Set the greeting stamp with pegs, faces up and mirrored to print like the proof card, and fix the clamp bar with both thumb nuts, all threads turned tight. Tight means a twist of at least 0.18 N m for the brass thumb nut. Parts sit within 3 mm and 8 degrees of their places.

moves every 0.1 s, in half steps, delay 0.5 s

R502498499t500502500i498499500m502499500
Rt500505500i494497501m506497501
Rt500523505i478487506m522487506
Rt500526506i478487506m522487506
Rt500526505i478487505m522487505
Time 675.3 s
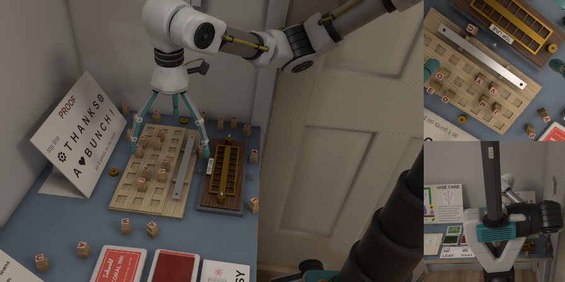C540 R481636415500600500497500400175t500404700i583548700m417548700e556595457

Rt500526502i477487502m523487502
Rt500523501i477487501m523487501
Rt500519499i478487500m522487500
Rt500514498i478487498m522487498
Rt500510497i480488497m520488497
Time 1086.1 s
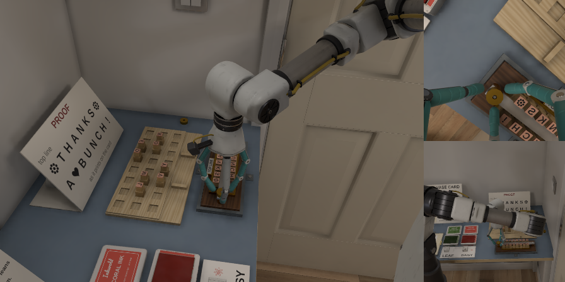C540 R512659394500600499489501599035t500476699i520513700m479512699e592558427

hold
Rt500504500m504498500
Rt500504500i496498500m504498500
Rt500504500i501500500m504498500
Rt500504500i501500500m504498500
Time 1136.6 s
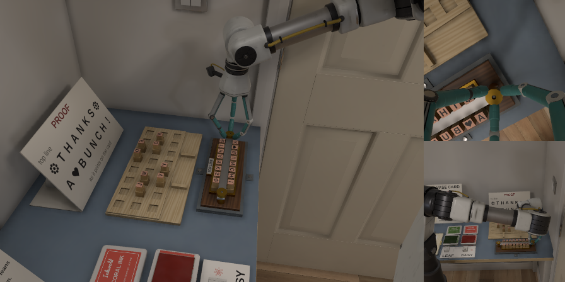C540 R519658450500600500593500536021t500483699i515508699m486509700e601549428

Rt500497500i502501500m498501500
Rt500499500i502501500m498501500
R502496496500496500500t500499500m498501500
R502492496500478500500i501501500
R500488497500452500500
R500488497500418500500
R500490497500390500500t500499501e497490503
R500494497500374500500
R502494499500368500500
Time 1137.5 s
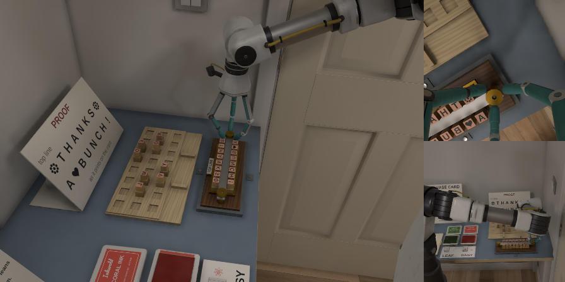C540 R519658450500600500593500537029t500479699i518510700m482511700e601549428

R500496497500368500500
R502498496500366500500
R502498496500366500500
R502498496500366500500
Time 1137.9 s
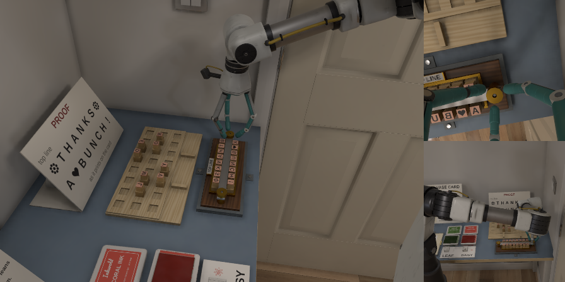C540 R519657450500600500562500578031t500478700i519511700m481511700e601547429

R500498497500366500500e494494502
R500498497500366500500
R499496498500366500500
R500496497500366500500
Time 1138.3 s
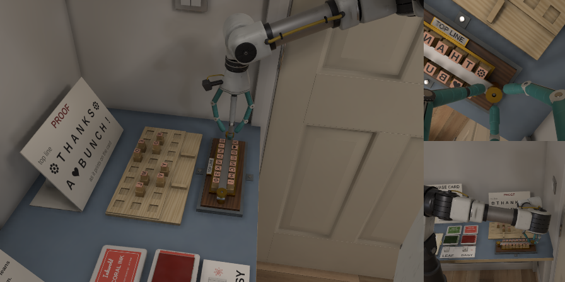C540 R519657450500600500497500600031t500478700i519511700m481511700e601547429

R500496497500366500500
R500496497500368500500
R500496497500368500500e494494502
R500498497500366500500
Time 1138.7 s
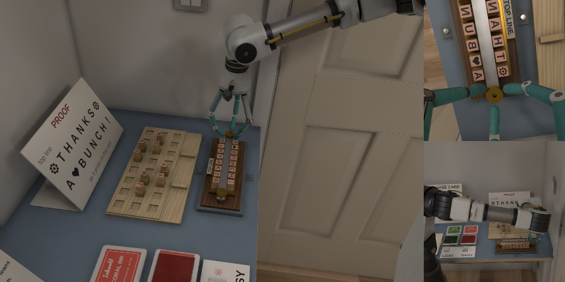C540 R519657450500600500419500558031t500478700i519511700m481511700e601546429

R500498497500366500500
R503498497500366500500
R503496497501366502500
R503496497501366502500
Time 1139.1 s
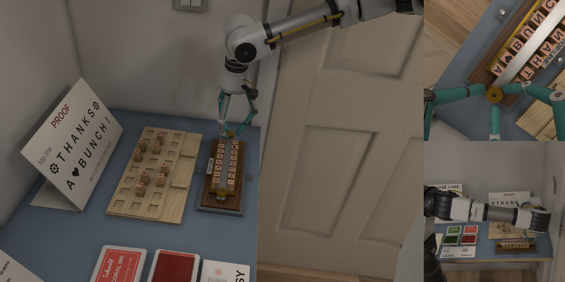C540 R519657450500600500402500481031t500478700i519511700m481511700e600546429

R500496497500366500500e498492501
R500496497500366500500
R497496497500366500500
R500498497500366500500
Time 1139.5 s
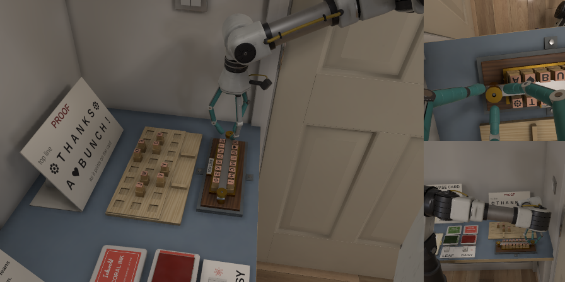C540 R519657450500600500446500416031t500478700i519511700m481511700e600545429

R502498496500366500500
R502498496500370500500
R500504497501390502500
R500508497501414502500e496498501
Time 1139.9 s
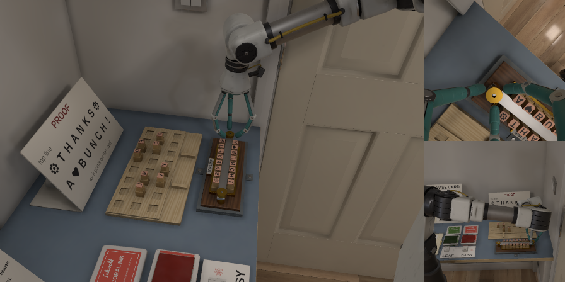C540 R519657450500600500515500401031t500478700i519511700m481511700e600544429

R500508497500450500500
R502504496500476500500
hold
R503500497
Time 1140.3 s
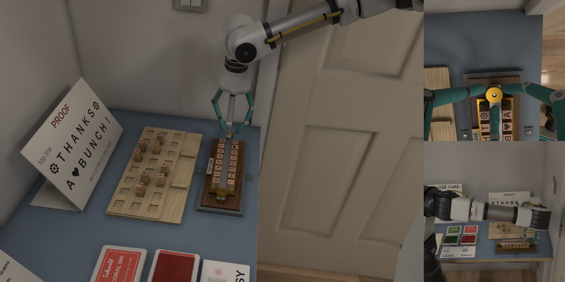C540 R519657450500600500587500450031t500478700i519511700m481511700e600544429

Rm497502501
Rt500504500i497498500m501500501
R500496497t500506499i495497500m504498500
R500494497t500506500
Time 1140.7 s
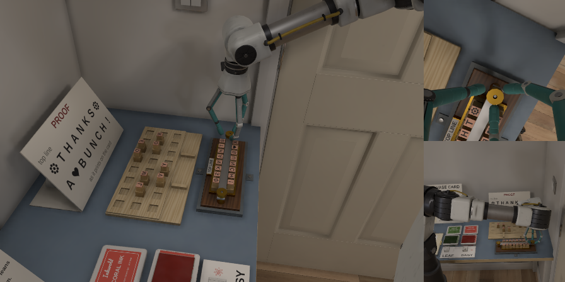C540 R519658450500600500598500478030t500478700i519511700m483510699e599544430

Rt500506500i495497500m505497500
R500494497500504500500t500503499i497498499m503498499
R500496497500522500500t500507497i491495496m509495496
R503496497500548500500t500510495i487492494m513492494
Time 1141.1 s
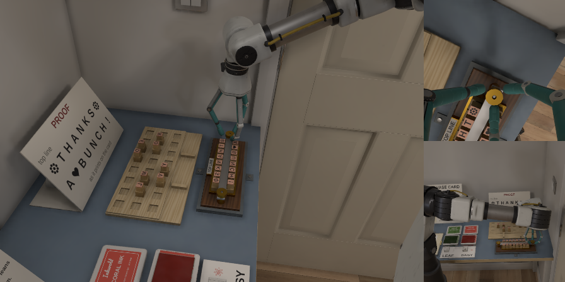C540 R519658450500600500598500479029t500479700i518511700m483510699e599544429

R500496497502582499500t500510496i487493495
R500494497502610499500t500509497i487495496
R500494497502626499500
R500494497500632500500e500500500
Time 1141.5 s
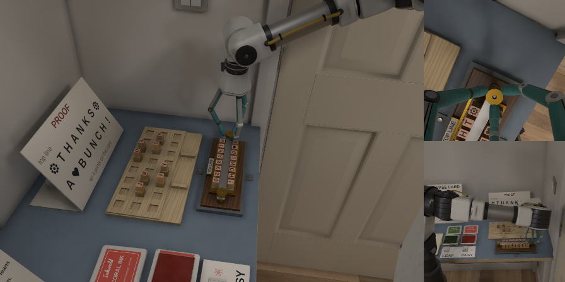C540 R519658450500600500597500477022t500483700i515509700m485509700e599544429

R500494497501634502500m511491496
R500494497501634502500
R502494496502634499500
R500494497500634500500
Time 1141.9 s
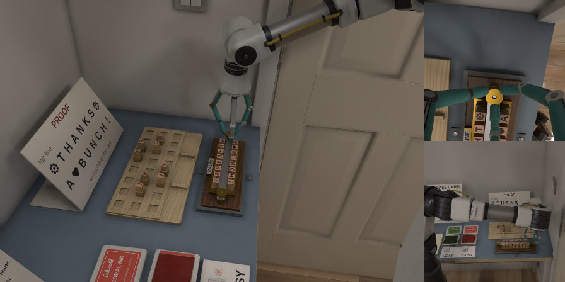C540 R519658450500600500574500433020t500484699i515507699m486509699e599545429

R500494497500634500500
R500494497500634500500i487496495m512491495e500500500
R500494497500634500500
R500494497500634500500
